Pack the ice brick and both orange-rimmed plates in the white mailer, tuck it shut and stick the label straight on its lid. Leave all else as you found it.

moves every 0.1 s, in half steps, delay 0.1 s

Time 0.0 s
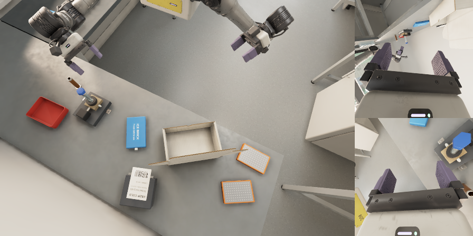C571 R414643353556573461422532447094e368656435 L566643371426552457524461411094e616684438

hold
Re489484506
Re474466515
Re466452520
Re467448522
Re470444520
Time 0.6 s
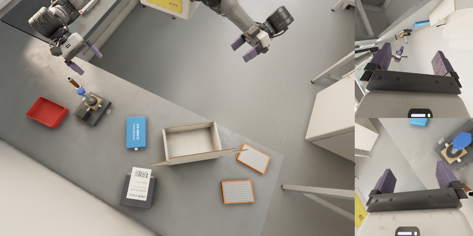C571 R414643353556573461422532447094e363651437 L566643371426552457524461411094e616684437

Re474440517
Re478442517
Re480444519
Re484444516
Re491458509
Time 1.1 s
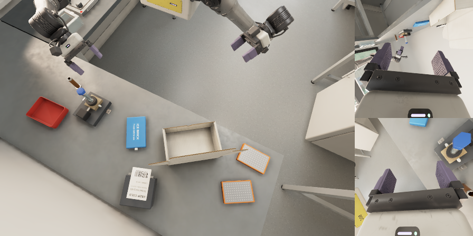C571 R414643353556573461422532447094e357636442 L566643371426552457524461411094e616684438

hold
hold
hold
hold
R515486494508510499500
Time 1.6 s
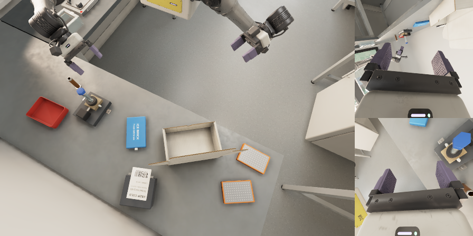C571 R414643353556573461422532447094e356630443 L566643371426552457524461411094e616684438

R529472488518520498500
R536466485522526497500
R534468485522526495500
R535468487522526495500
R535468487522524497500
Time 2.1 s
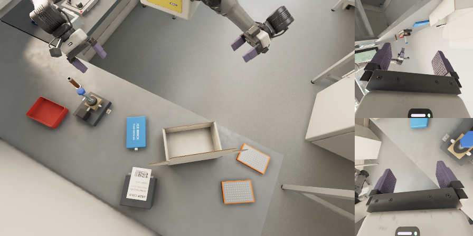C571 R423635350551578463414543471094e361622436 L566643371426552457524461411094e616684438

R536466485522524497500
R536466485522526497500
R535468487522526495500
R533470490520524495500
R521480493514514498500
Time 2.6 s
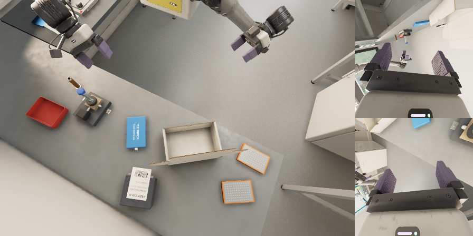C571 R431627347546583468412548498094e368614429 L566643371426552457524461411094e616684438

Re510482497
hold
hold
hold
B506500501
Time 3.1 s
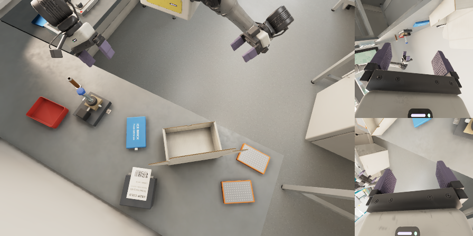C571 R433625346545584469412548503094e371610427 L566643371426552457524461411094e616684437

B516499504
B528499507
B539499510
B549498512
B556497514
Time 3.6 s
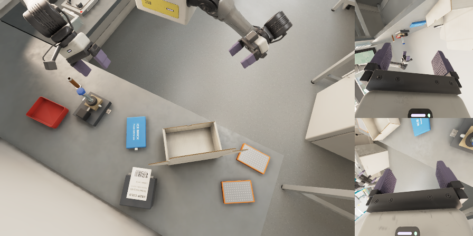C571 R430626331546584470412548501094e365610409 L562643359427552455527461412094e610684427

B562496515
B566495516
B568495517
B567494517
B565493516
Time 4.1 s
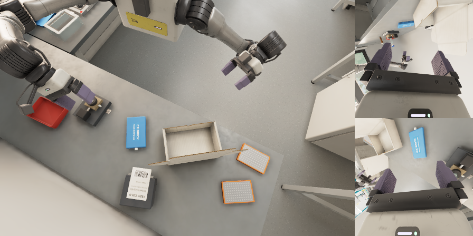C571 R422625300547584473412548496094e355610379 L553643335430552451532461414094e599684408

B560493515
B554493514
B546493512
B537494509
B526496506
